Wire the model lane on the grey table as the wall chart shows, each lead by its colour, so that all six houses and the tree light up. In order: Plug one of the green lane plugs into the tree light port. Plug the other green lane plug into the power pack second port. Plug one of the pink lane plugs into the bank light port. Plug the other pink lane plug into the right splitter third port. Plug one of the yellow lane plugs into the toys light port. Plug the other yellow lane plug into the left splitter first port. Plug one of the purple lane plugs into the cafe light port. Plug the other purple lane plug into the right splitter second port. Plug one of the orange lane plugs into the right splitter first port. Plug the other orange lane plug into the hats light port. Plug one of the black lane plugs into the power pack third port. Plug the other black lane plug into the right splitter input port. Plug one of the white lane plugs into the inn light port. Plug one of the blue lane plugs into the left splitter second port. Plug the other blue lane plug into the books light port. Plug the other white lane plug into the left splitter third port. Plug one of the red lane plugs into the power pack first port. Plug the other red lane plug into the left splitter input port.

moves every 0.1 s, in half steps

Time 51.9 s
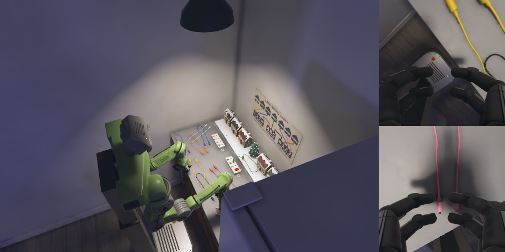C546 R526873432498599484488484402017t519483631i518517630m482517630r482483630e461826405 L459871504500600500594500467025t519521631i518479631m482479631r482521631e389831481

R496514498502500499500 L498500501
R496528498
R498536497501500497500
R499538498
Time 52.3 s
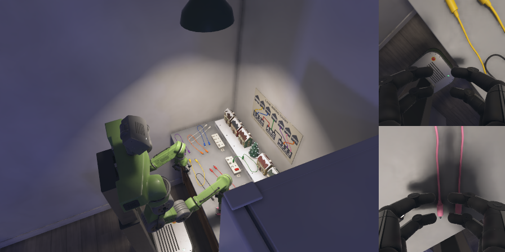C546 R525878432498599485488485402017t519483631i518517630m482517630r482483630e460829405 L459871504500600500594500467025t519521631i518479631m482479631r482521631e389831481

R497532499
R497522499
R497514499
R500508500
